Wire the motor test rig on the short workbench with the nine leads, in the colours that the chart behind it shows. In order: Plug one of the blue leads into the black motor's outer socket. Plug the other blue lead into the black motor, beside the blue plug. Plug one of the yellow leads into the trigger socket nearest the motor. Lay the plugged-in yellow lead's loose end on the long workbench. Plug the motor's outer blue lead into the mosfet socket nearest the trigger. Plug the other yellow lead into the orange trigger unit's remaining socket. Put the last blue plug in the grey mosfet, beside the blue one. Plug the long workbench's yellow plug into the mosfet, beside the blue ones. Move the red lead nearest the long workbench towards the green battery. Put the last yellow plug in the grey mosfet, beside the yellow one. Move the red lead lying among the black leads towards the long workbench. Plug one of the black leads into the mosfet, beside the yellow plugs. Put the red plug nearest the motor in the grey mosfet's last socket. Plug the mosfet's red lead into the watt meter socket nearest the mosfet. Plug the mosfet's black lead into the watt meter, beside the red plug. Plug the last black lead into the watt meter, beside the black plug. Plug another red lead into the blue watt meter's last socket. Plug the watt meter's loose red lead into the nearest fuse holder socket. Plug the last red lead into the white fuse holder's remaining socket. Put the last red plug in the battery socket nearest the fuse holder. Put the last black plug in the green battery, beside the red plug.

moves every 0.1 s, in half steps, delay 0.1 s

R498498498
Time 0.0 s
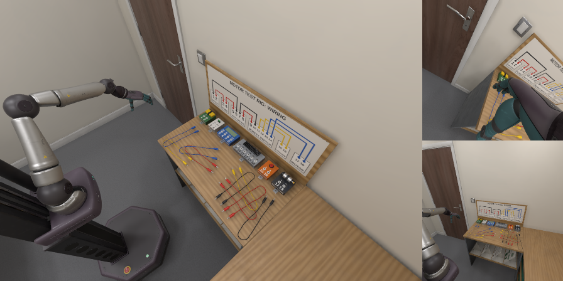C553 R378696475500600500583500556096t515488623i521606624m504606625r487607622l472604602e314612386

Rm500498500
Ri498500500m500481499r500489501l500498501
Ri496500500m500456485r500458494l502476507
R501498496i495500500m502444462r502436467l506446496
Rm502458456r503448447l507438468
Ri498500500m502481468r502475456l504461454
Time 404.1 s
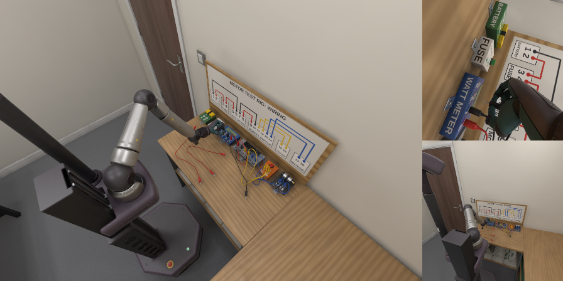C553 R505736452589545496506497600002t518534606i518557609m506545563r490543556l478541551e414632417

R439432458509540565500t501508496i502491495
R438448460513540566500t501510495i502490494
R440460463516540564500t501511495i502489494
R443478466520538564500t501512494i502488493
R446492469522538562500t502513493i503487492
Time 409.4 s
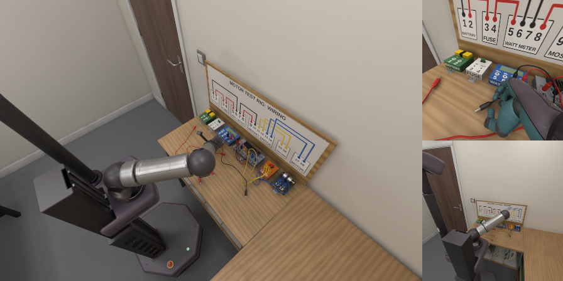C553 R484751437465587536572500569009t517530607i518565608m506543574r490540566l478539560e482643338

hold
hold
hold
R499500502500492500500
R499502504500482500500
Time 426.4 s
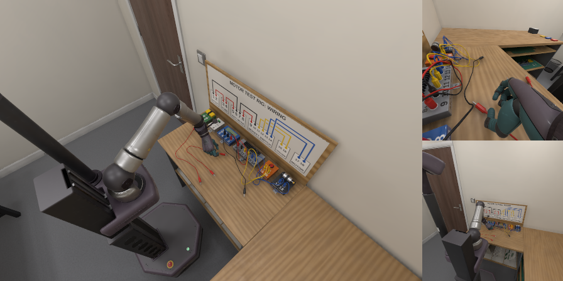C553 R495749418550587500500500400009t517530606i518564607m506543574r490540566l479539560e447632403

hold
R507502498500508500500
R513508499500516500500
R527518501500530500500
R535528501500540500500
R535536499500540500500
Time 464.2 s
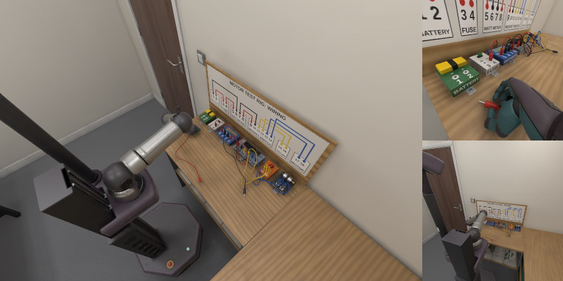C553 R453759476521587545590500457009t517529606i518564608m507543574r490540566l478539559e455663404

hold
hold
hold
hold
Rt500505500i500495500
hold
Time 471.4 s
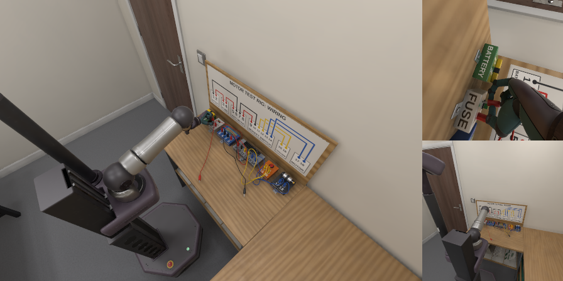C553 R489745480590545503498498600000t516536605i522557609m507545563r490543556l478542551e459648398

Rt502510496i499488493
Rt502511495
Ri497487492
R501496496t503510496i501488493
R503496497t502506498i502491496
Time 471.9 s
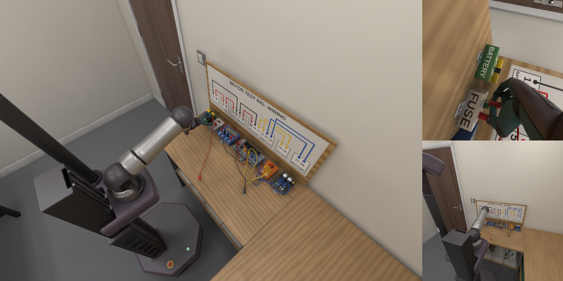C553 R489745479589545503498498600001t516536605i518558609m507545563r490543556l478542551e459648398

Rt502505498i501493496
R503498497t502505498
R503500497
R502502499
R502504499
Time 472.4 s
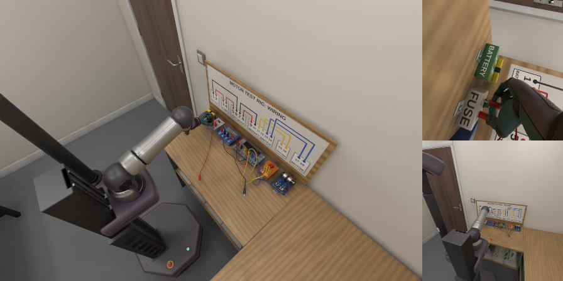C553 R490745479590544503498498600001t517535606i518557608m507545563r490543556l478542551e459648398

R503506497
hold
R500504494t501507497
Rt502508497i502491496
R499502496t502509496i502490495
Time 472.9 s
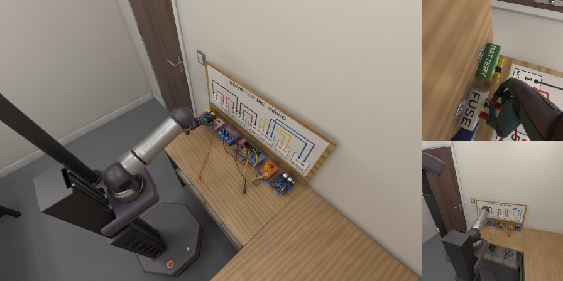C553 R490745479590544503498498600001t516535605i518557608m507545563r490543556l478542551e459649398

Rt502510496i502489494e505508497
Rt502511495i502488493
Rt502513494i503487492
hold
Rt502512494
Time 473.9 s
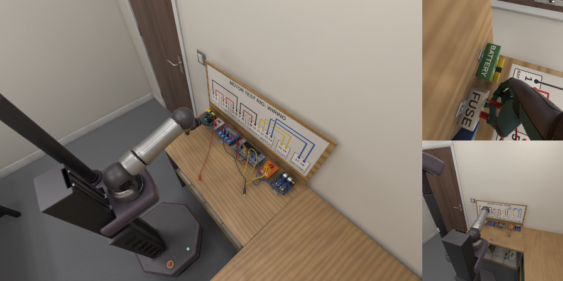C553 R490745479589545502498498600000t516536605i518557609m507545563r490543556l478542551e460649398

Ri504481488
R497506497
R499506498
R499508496
R499508496
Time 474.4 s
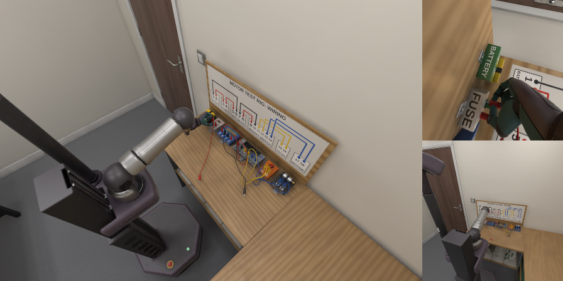C553 R490746479590544503498498600000t516537605i518558609m507545563r490543556l478542551e459650398

hold
R499508496
hold
hold
R497504495
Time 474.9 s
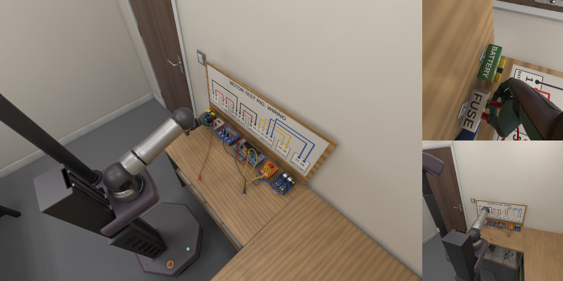C553 R490746479590545503498498600000t516537605i518557609m507545563r490543556l478542551e459650398

R497504495
hold
hold
Rt505519489i505479485
Rt505520488i505478484
R498504493
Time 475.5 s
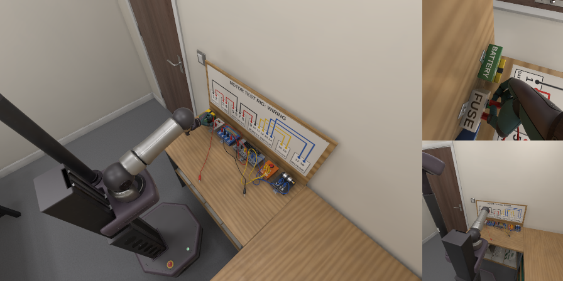C553 R490747479590544503498498600000t516537605i518557608m507545563r490543556l478542551e459651398

R498508493
R498510493
Rt504520488
R498512493
hold
hold
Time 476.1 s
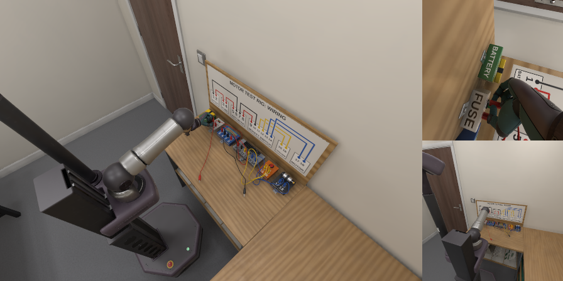C553 R490747479590544503498497600000t515537605i518558608m507545563r490543556l478542551e459651398

R499504496t504514492i504483489
R499498498t501504498i501494497
R501494498t500499500i500501500
R501490498t500497501i500503500
R501486498t500496500i500504499
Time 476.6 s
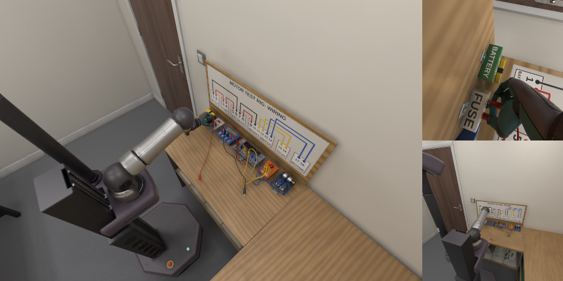C553 R490747479589545503498498600002t516535605i518560609m507545563r490543556l478542551e459650398

R501482498
R499484498t499497500
Rt501500500i499502500m500499503r500499502l500499502
R499494498t501500501m500498507r500499504l500499503
Rt502500501m500498507r500497505l501498506
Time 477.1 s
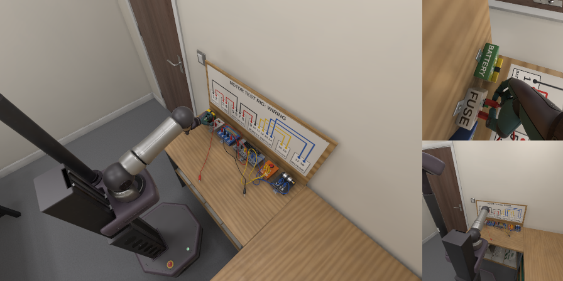C553 R490744479590544503498498600007t516532605i518563608m507544566r490542558l478541553e459648398

Rt501499501m500499507r500499506l500499504
Rm500500505r500500504l500500503
Rr500500504l500500502
Rr500500502
Rr500500502
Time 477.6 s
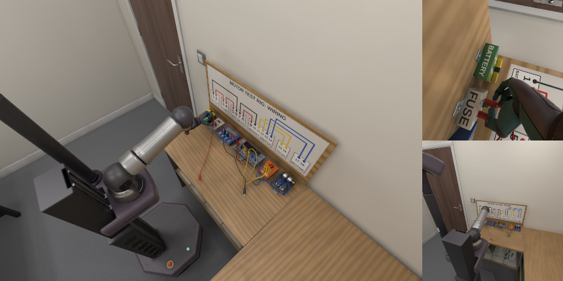C553 R490744479590544503498498600008t517531606i518564608m507543573r490541565l478540558e459648398

Rr500500501l501500501
R499498498
hold
R497498497l500499501
hold
Rm499500501
hold
Rm500500501
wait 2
Rt501505500i501495500
hold
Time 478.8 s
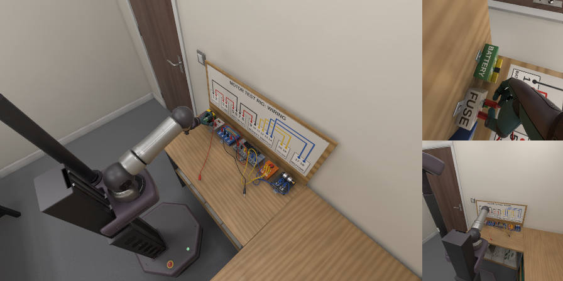C553 R489744479590544503498498600007t517531606i518563608m507543574r490540566l478539560e459648398

Ri501495500
Rt500499500i501494500
Rt500500499i500497498
Rt501505496i501493495m500500497r500500498l501501498
Rt501511494i502491493r500500497
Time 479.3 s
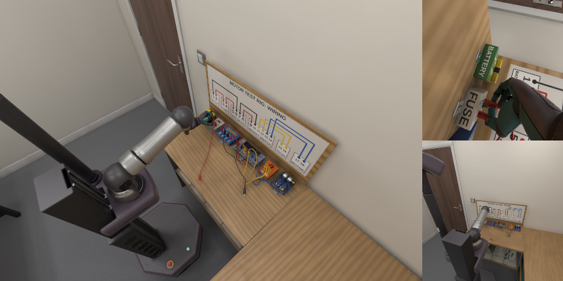C553 R489744479590545503498498600002t518533606i518557607m507543574r490540565l479539559e459648398

Rt501511494m500500497l501501497
Rt501512495i502489495m500500497r500500497
Rm500500497r500500497l500500498
Rm500500497l500500498
Rm500500497r500500497l500500498
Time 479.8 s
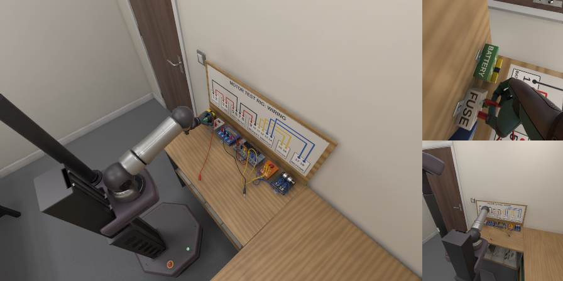C553 R489744479590544503498498600000t518535606i520557608m507543569r490540561l479540555e459648398

hold
Rm500500497r500501497l500501498
Rt501512494m500500497l500501498
Rt502518489i503483489l500501498
R501500496t503521487i504480486m500501498r499501498l500501498
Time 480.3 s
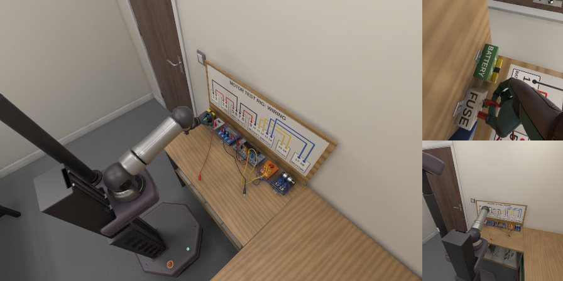C553 R489744479590545503498498600000t518535606i519557608m507543564r490541558l478541552e459648398

R501502496t503522486i504479486
R499506496
R499512496m500501499r500502499
R498518493
R498522491
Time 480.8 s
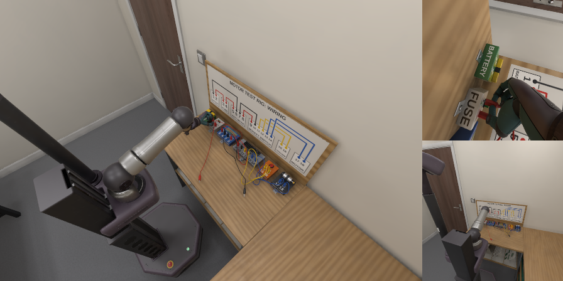C553 R489745479590544503498498600000t517536605i519557607m507545563r490543556l478542551e459649398

R499524489
R497526489
R495524488
R495520488
hold
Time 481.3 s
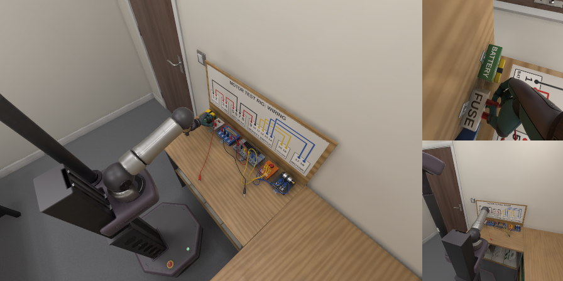C553 R489747478590544503498497600000t516537605i518558608m507545562r490543556l478542551e459650399

hold
hold
R498506493e505506497
R499496496
R501492498
R501490498
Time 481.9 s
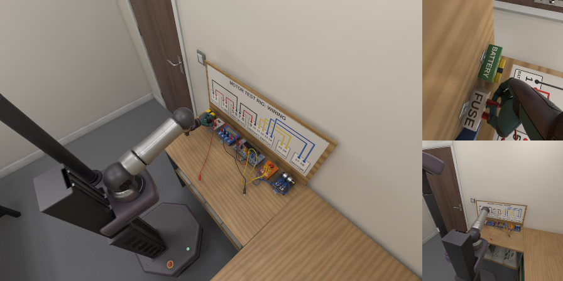C553 R489746478589545502498498600000t516537605i518557608m507545562r490543556l478542551e460650398

hold
hold
hold
Rt501511494i502488494
Rt499500500i500499500
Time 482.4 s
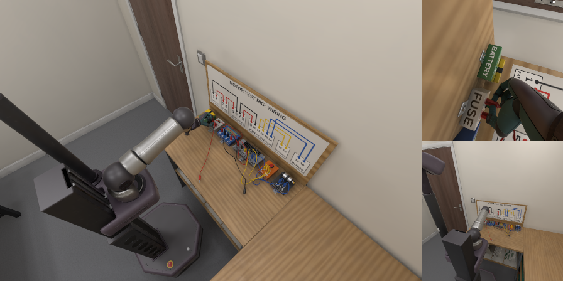C553 R489746478590545502498498600000t517536605i518557608m507545562r490543556l478542551e459650398

Rt500498500i500502500
Rt500496501i500504499
Rt500494501i500506499m500499503r500499502l500499501
Rt500493501i499506499m500499506r500496504l501497503
Rt500497500i499503500r500499505l500499504
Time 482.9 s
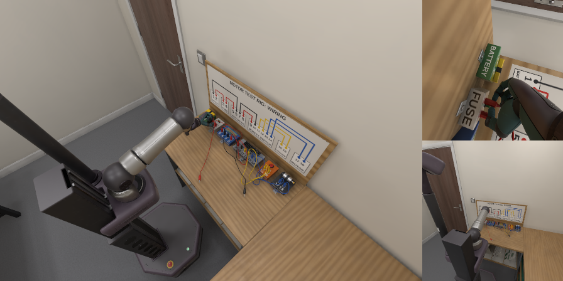C553 R490745478590544503498498600010t517529607i518564608m507544565r490542557l478540552e459649398

Rm500500506r500499503l500499503
R497496497t500502500m500500506r500500506l500501504
R490494497m500499505l501499504
R479486492499498502500r500499505l501499504
R465476484500492508500r500500502
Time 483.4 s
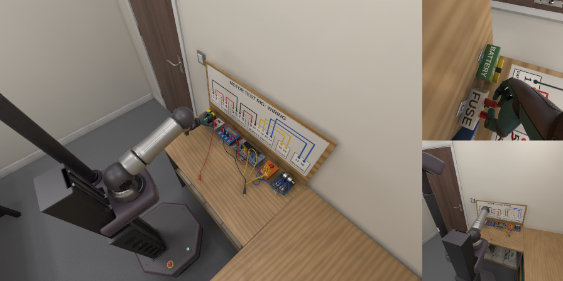C553 R488745478589545503498498600009t517530607i517565608m507543573r490540565l479539558e459648398

R460464466499484520500
R460454443497472534500e539416417
R462448421494462546500e552400379
R463450401490456551500e556400349
R463452386485452554500e551410329
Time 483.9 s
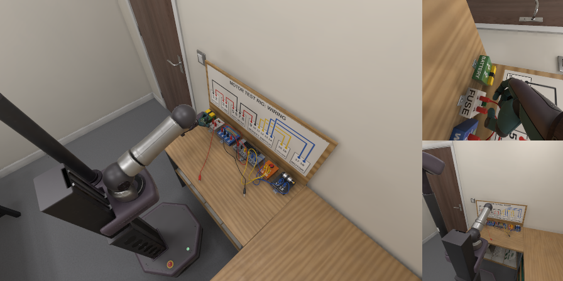C553 R480737468576563517480498598009t517530607i517565608m507543574r490540566l479539559e466632382

R464458374481452555500
R466464366477450554500
R468470359473450553500
R471474355469450552500
R474478354468450549500
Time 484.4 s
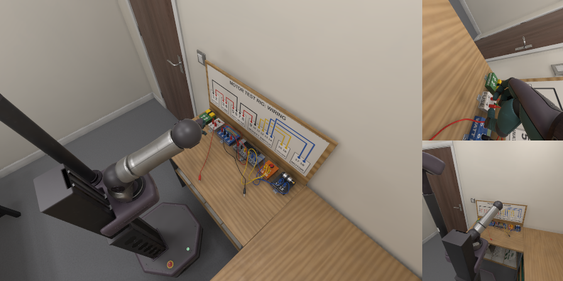C553 R472732443541588525449500586009t517530607i517565608m507543574r490540566l479539559e472621348

R476484354464450548500e496486401
R479490357461450545500e493488436
R484494363457450542500
R486498370454450539500
R492502378453450537500
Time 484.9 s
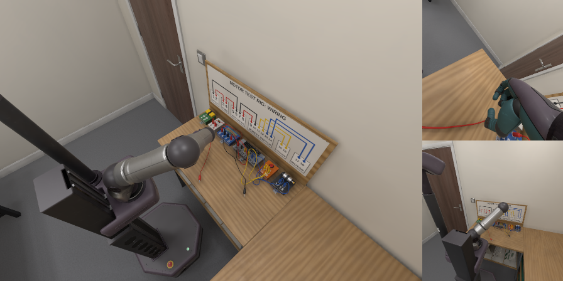C553 R467730415507599508423501563009t517530607i517565608m507543574r490540566l479539559e471618334

R496506387449452534500
R500512401448452529500
R505514414446452524500
R509518430447452521500
R510518447450456517500
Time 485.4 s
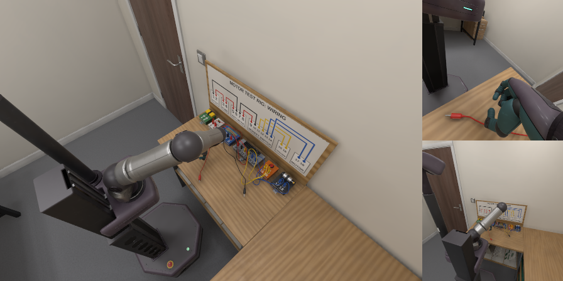C553 R466732394491596473406500535009t517530607i517565608m507543574r490540566l479539559e474623344

R510516463457462513500
R510512478469472508500
R508508488479482502500
hold
R501502496494496500500
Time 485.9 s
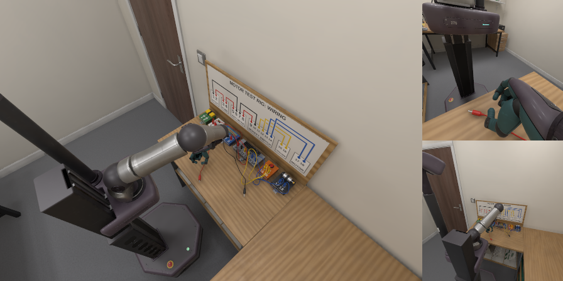C553 R468735389492587452401500516009t517530607i517565608m507543574r490540566l479539559e475629355

R499500498
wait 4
R498500499
hold
R498500501
R498500499
hold
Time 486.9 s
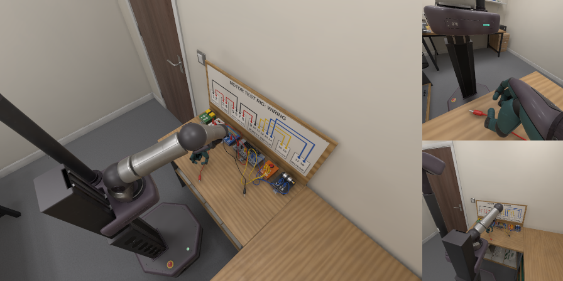C553 R468735389492587451401500516009t517530607i517565608m507543574r490540566l479539559e475629356

hold
R498510493500498500500
R497522487500496500500
R494544476500492500500
R494560467500490500500
R492572461500488500500
